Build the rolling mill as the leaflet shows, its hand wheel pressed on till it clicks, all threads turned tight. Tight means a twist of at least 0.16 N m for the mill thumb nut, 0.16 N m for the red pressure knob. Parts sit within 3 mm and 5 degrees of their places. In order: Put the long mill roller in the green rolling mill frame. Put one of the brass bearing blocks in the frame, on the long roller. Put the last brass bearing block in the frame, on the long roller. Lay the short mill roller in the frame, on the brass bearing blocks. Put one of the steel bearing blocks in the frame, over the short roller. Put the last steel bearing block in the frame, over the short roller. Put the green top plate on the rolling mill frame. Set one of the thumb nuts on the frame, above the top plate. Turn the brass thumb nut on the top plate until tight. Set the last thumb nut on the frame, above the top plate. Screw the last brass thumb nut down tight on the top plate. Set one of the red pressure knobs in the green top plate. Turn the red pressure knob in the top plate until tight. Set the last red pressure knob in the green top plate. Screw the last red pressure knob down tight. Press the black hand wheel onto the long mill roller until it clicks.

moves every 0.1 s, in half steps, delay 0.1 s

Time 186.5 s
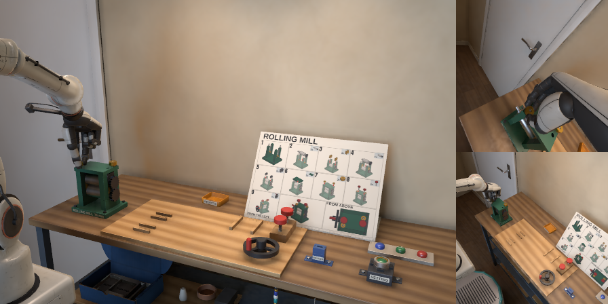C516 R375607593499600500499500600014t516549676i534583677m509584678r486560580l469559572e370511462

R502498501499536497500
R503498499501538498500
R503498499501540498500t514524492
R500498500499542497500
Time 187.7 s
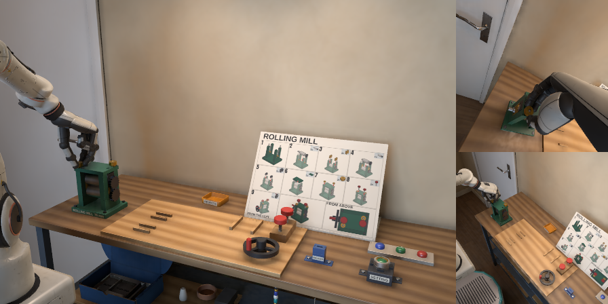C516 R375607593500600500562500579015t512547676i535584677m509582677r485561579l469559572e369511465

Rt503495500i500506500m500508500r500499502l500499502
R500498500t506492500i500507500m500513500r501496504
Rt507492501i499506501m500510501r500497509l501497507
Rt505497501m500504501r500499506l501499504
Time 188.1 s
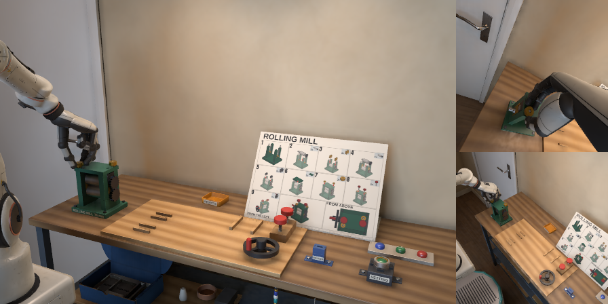C516 R375607593500600500562500579028t516541676i535590677m509590677r486559581l469558574e369511466

Rr500500504l501498508
Ri500501500r500500503l501499506
hold
Rr500500503
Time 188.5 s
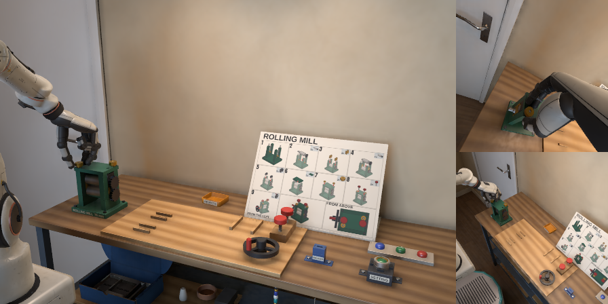C516 R375607593501600500562500579035t521538677i534593678m509594678r486557588l469556582e369511466

Rr500500503l500500501
R501496498r500500503
R501482498r500500503
R504466497t500498500i500503500m500503500
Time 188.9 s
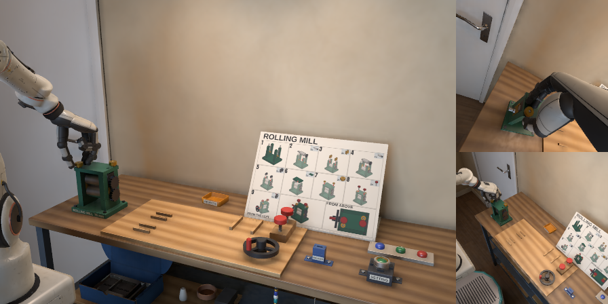C516 R375606593501600500562500579035t521538677i534594678m509594678r486557593l469556584e369511466

R514452494500502500500t500492500i500508500m500508500
R528446487i500508500m500508500
R558458477502504501500
R586478468504508502500
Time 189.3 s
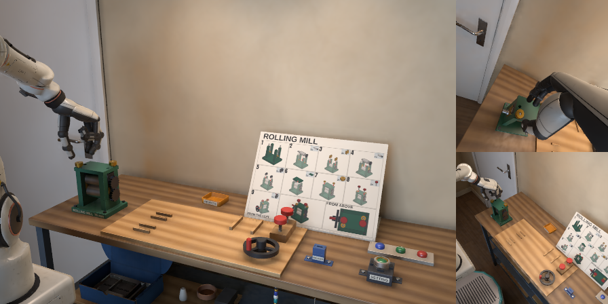C516 R379596591501600500563499578049t521531677i534601678m509602678r486557594l469556584e370511462

R608496459507512499500
R617508454511514496500
R621514452514518494500
R621514452517520493500
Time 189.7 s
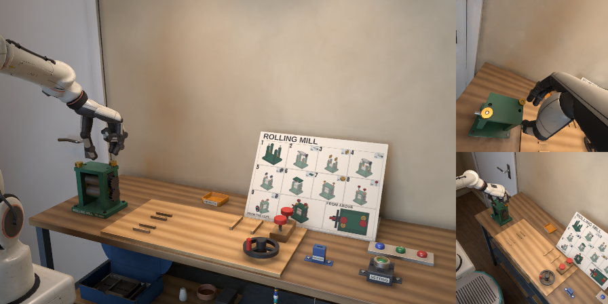C516 R403596583501600507569494572051t521531677i534602678m509603678r486557594l469556584e369512452

R621514452518520491500
R622514450517520488500
R618514453515520487500
R620516453511522487500
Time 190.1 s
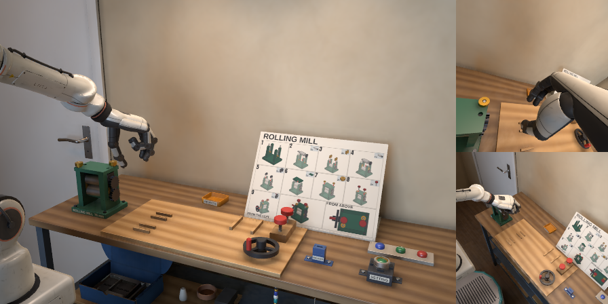C516 R429599573508598519578482560051t521531677i534603678m509603678r486557594l469556584e363513446

R619514455508522488500
R619514455505520489500
R619514455501520494500
R621512456497522496500
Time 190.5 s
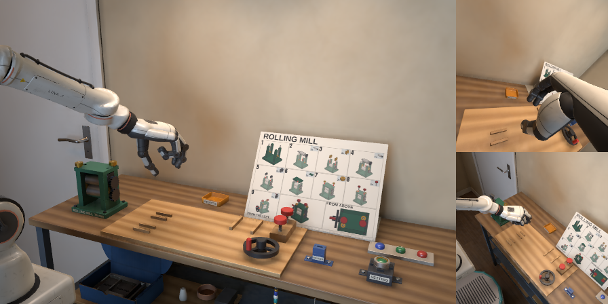C516 R456602564517596522585474547051t521531677i534603678m509603678r486557594l469556584e362512451

R623512457494522499500
R625512458492520503500
R626510459490520506500
R626510459489520508500
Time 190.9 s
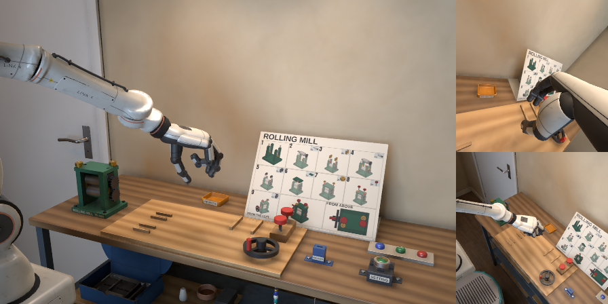C516 R482605554517597515591479534051t521531677i534603678m509603678r486557594l469556584e370511463

R626510459489520510500
R627512457489520513500
R626512459489520514500
R626512459489520513500
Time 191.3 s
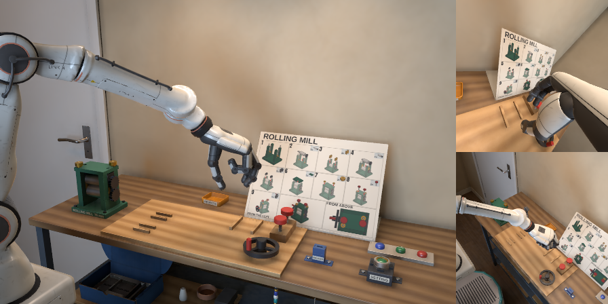C516 R509608544507600506597492522051t521530677i534602678m509603678r486557594l469556584e388514474

R618516461492516507500
R607520463496512505500
R586528468497508501500
R564536478499506497500
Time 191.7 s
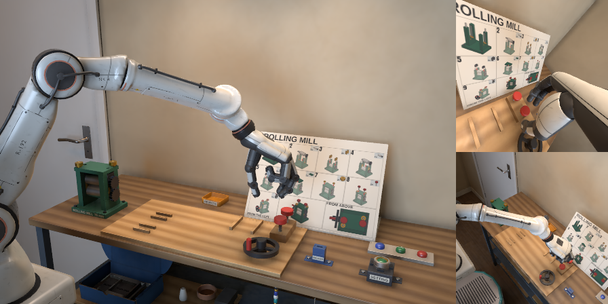C516 R534612536499600501599501512051t521531677i534603678m509603678r486557594l469556584e409523482

R534534490
R512526497
R503514499
hold
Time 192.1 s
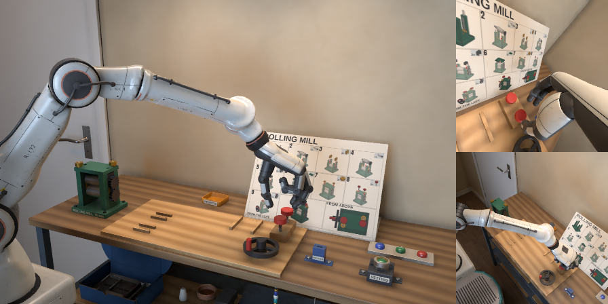C516 R541619533500600500599500510051t521531677i534603678m509603678r486557594l469556584e417528483

hold
hold
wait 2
R496498500
R495498502
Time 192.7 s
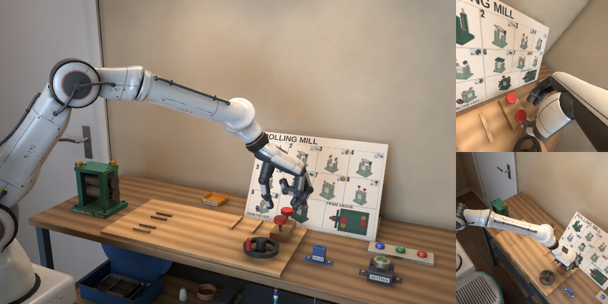C516 R541619533501600500599499510051t521531677i534603678m509603678r486557594l469556584e417528484

hold
hold
hold
R493512501
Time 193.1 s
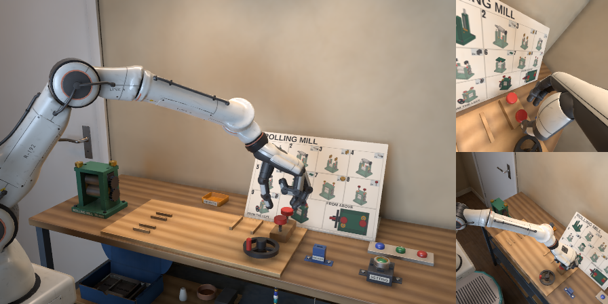C516 R541619534501600500599499510051t521531677i534603678m509603678r486557594l469556584e417528484

R489530504
R491542505
R495546502t500504500i500497500m500497500
R496538498t501505499i500498499m500498499l501500500
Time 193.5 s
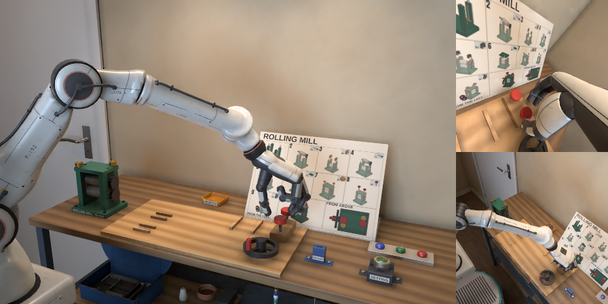C516 R539626535500600500599500510051t521531677i534602678m509603678r486557594l469556584e417528484

R496524498500500500500t501512498i499495499m500495498r500500497l501500498
R496508498t500501500i500499500m500499500r500500499l501500500
Rt500507499i499496500m500496499r500500498l500500499
Rt499496501i500500501m500500501r500500502l500500502
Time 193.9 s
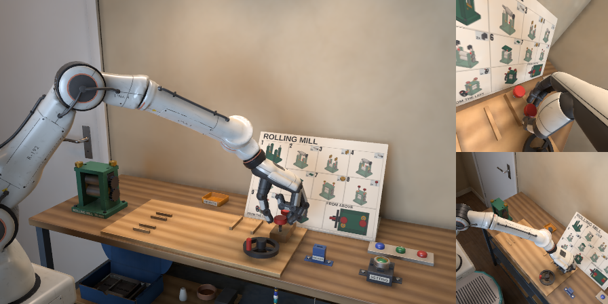C516 R539631534500600500599500510040t522538676i533599678m509599677r486557592l470556583e419530485

Rt500502500i500499500m500499500r500500501l500500501
Rt501508498i500496499m500496499r500501497l500501498
Rt500502501i500495500m500496501r500500501l501500500
Rt500501501r500500501l500500501
Rt499497501i500502500m500501500
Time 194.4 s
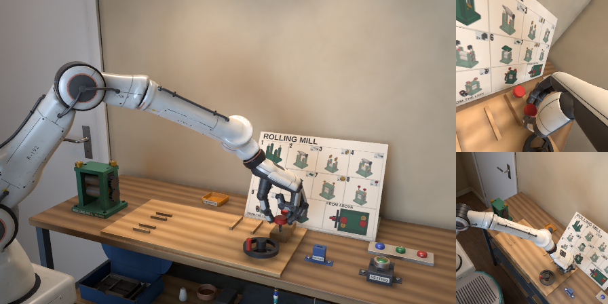C516 R539631534500600500599500510033t522541676i533594678m509596678r486557593l470556583e419530485

Rt501508498i500499499m500498498r500500498l500500498
Rt502517495i499495498m500494497r500500496l501501496
Rt502522494i499489498m500488497r500500496
Rt501518495i499489498r500500496l501501496
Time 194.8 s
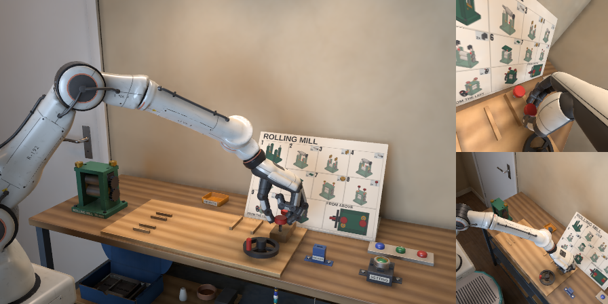C516 R539631534500600500599500510030t522544675i533594677m509596677r486557591l470556582e419530485

Rr500500496l501501497
Rm499489496r500500496l501501497
Rt501519495r500501496l500501497
Rr500501496l500500497
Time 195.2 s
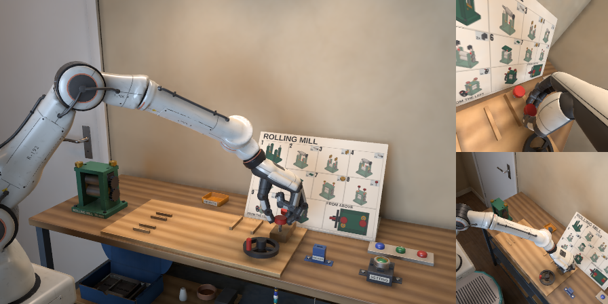C516 R539631534500600500599500510029t522543676i534592678m509594678r486557586l470557578e419530485

R498494499r499501496l500501497
R498482499
R498464499r499501497l500501497
R494440499
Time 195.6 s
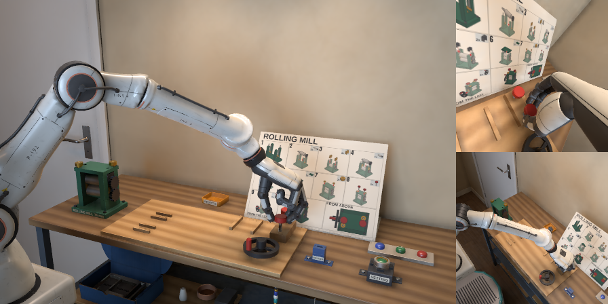C516 R539629535500600500599500510029t522543676i534592678m508594678r486558582l469559574e419529485

R485426504500496500500
R463428513500488500500t500519494r500502499
R438436523500478500500
R421454526501464498500
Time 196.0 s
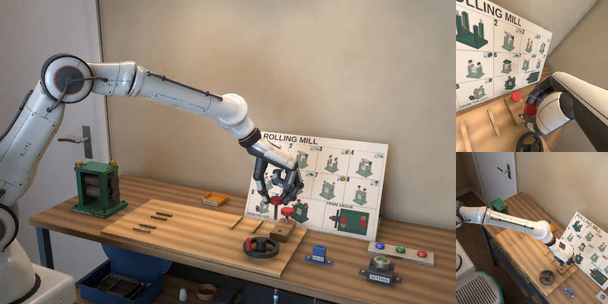C516 R534615537501600500599499516029t522543676i534592678m508594678r486559580l469559572e413525483

R418470527502454496500
R423480525502452496500
R431482524504454497500
R436484522504456497500
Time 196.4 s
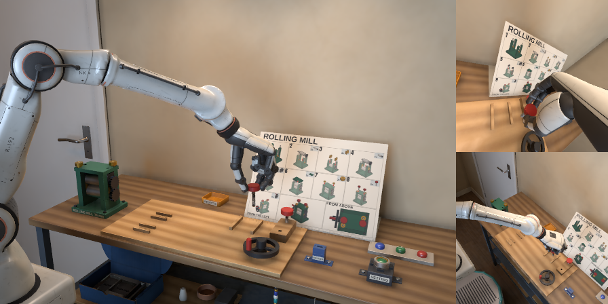C516 R517608543504600501588496548029t522543676i534592678m508594678r486560580l469559572e400518478

R437486521504456497500
R434486522504454495500
R433484523504452495500
R428484525502450496500
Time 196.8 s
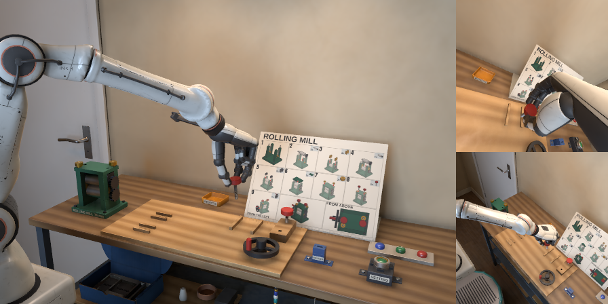C516 R504605548508600504566491574029t522543676i534592678m508594678r486560580l469559572e393515474

R423484527502446496500
R415480530502440496500
R409478532500434496500
R407478533498432495500
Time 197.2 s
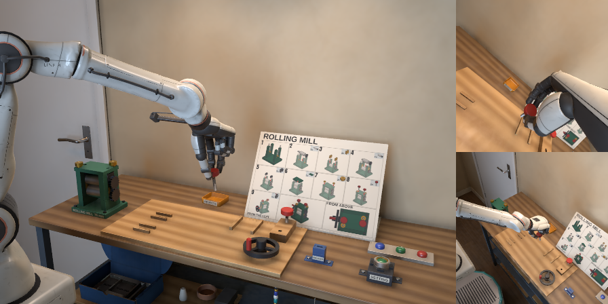C516 R487601555511599508529489595029t522543676i534592678m508594678r486560580l469559572e387513471

R406480535497432496500
R405478536496432500500
R406478535495432502500
R406478535494430504500
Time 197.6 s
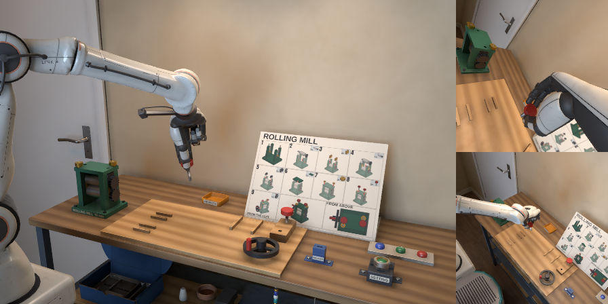C516 R466597563511599511478492597029t522543676i534592678m508594678r486560580l469559572e385513472

R408480535492432503500
R409480536491432505500
R407478537490432506500
R409478536490432506500
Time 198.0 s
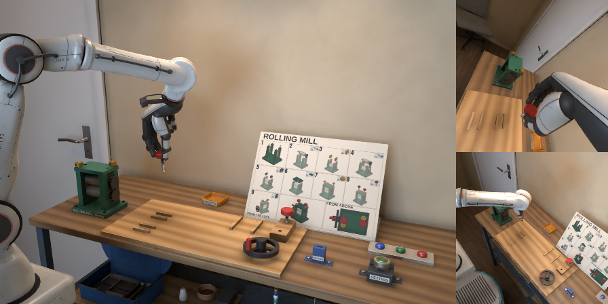C516 R446592571507599509433498574029t522543676i534592678m508594678r486560580l469559572e389515478

R409480536490432506500
R407480537490432506500
R406480539490432506500
R407480537491438505500
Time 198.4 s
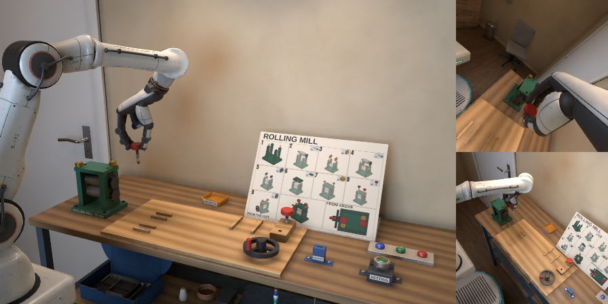C516 R426587579501600505405500531029t522543676i534592678m508594678r486560580l469559572e393519489

R405482536491444505500
R411492533494458504500
R424508528496474503500t501518495r500501499l500501500
R449524518498486504500
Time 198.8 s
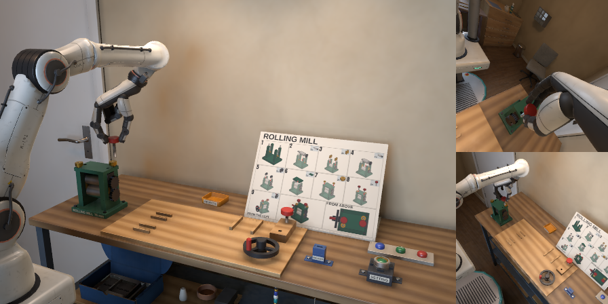C516 R406585587499600501400499494029t521543676i534592678m508594678r486560580l469559572e392523502

R472534508
R490532502
R496522498502500501500
R501512498
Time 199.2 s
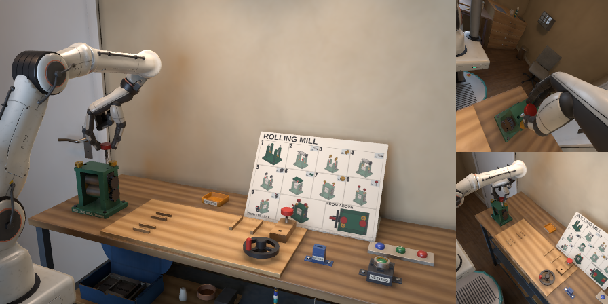C516 R400591589498600500401498490029t522543676i533592678m508594678r486561579l469560572e390525505

R502506496
R502502496
R499500497
hold
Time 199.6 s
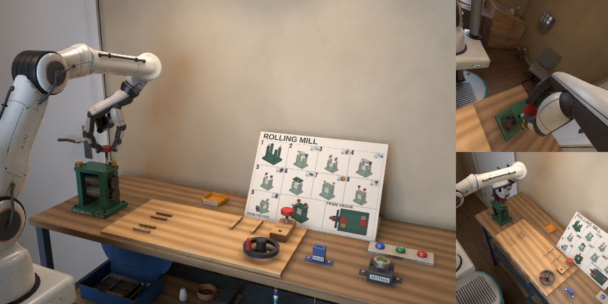C516 R401593589498600500401498490029t522543676i533592678m508594678r486561579l469560572e390525505

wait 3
R502498496
R503498495
hold
hold
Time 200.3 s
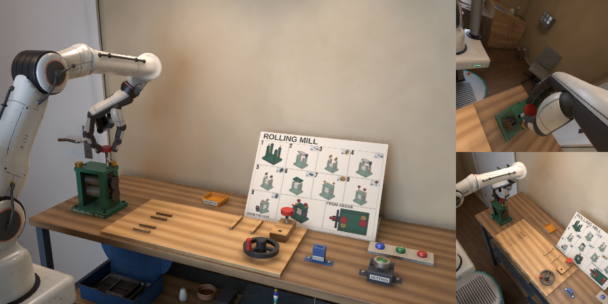C516 R401593589498600500401498490029t522543676i533592678m508594678r486561579l469560572e390524504

R501498498
hold
R501500498
R499508497498500499500
R498516495497498496500
R498518495
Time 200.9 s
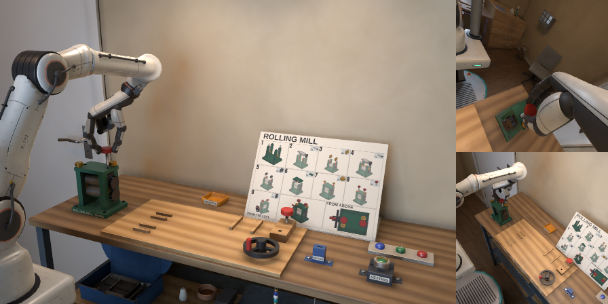C516 R401595589498600499401498490029t522543676i533592678m508594678r486561579l469560572e390525505

R499516497
R501510498
hold
hold
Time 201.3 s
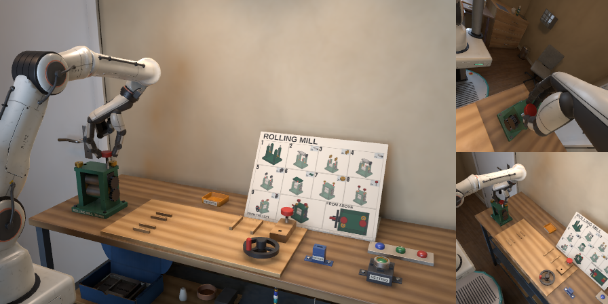C516 R401597589499600499401499489029t522543676i533592678m508594677r486561579l469560572e390525505

R501500498500518500500
R501500498500538500500
R500500496502558501500
R500500496502568501500
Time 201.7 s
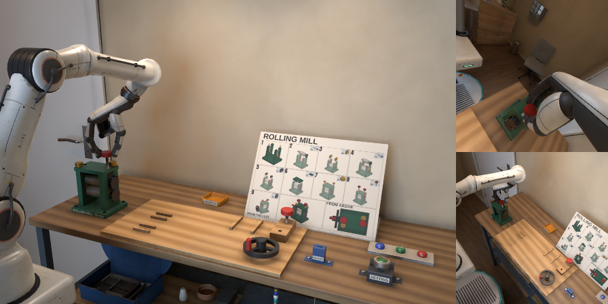C516 R401597589499600498400499509029t522543676i534592678m508594677r486561579l469560572e389523502

R500500496503562499500
R501500498503546499500t500513496i499493498m500492497
R501500498503524499500t500505499i500498499m500497499
Rt500499500i500501500m500501500
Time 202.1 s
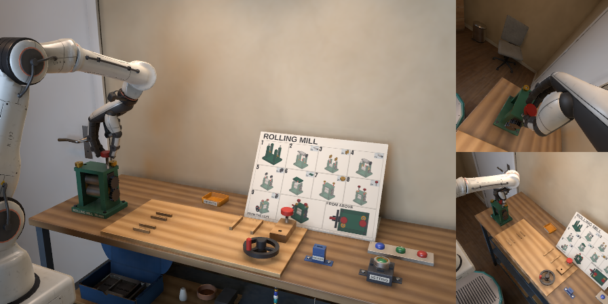C516 R400597588498600499412499547029t522543676i534592678m508594677r486561579l469560572e385517490

Rt500499500i500502500m500501500
R501500498502500501500t500498500i500502500m500502500
Rt500498500i500502500m500502500
Rt500496500i500504500m500504500
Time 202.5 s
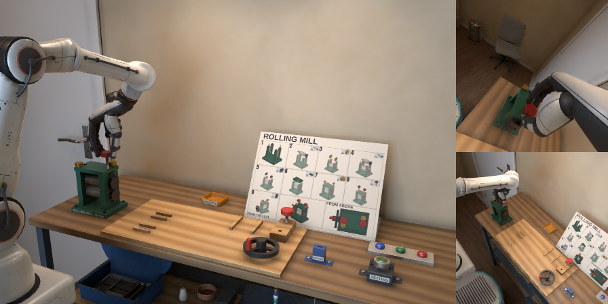C516 R401598588498600500412499548034t522541676i534595678m508596678r486561579l469560572e384516488

Rt500497500m500503500
Rt500497500i500502500m500501500r500499502l500499502
Rt500497500m500499500r500498506l501497504
R495498496r500498505l501497508
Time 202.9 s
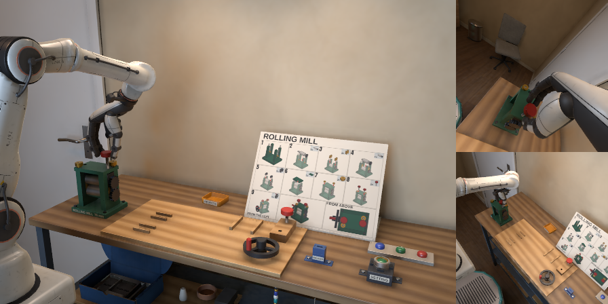C516 R401598588498600500412498548041t521537676i534598678m508599678r486560581l468559573e384516488

R472498489501496498500r500498509l501499504
R447500486502494496500l500500502
R439498497502494496500i500501500r500499507l500500502
R447498514501494498500r500500503
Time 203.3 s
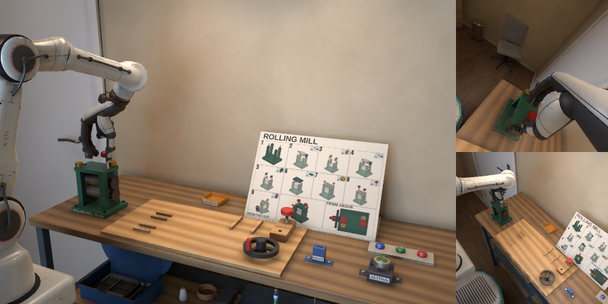C516 R394598587500600501411500546047t522530677i534598678m508598678r486558590l469557579e381515486

R467500535500492500500t498507499r500500502
R492500549502492501500t495507499r500500501l501500502
R520500550502492501500t490505499l501500502
R544500539502492501500t487498500
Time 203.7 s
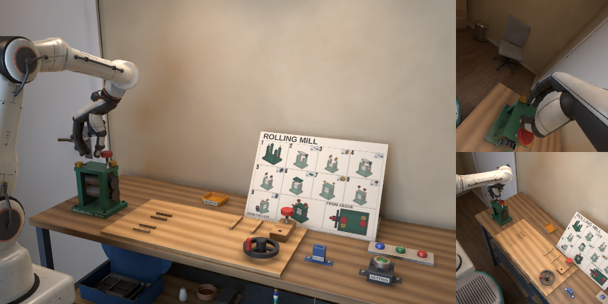C516 R387598594500600500409500542036t529541675i534599678m508598678r486557593l469557581e381516489

R556502513502492501500t489492502l500499502
R554504484500492500500t494488502
R538500458500492500500t499488502
R515498445500494500500t501492501l501500501
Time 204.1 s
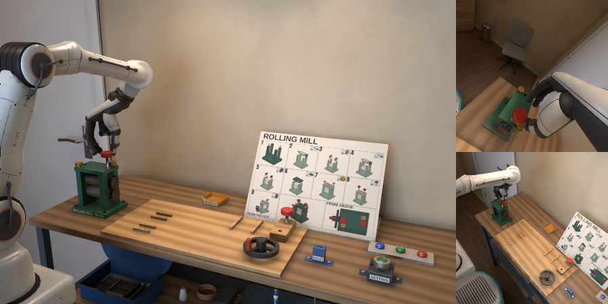C516 R397598596500600500407500536041t515536676i534599678m508598678r486557593l469556584e386519496

R486498447500494500500t503495501
R464498459500494500500t505499501
R453498482498494499500t505502500
R451498505498492499500t505506500
